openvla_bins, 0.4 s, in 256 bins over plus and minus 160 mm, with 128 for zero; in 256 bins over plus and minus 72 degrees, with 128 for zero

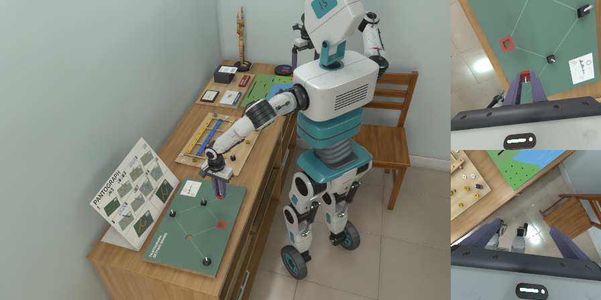R 423 -440 1988, 8 75 66, 88 -36 31, 128. L -22 194 1652, 8 75 66, -86 -28 42, 21. Base. Camera 1344, -8 -75 -66

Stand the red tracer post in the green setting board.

128 128 128 128 128 128 255 129 188 95 127 113 115 30 128 128 128
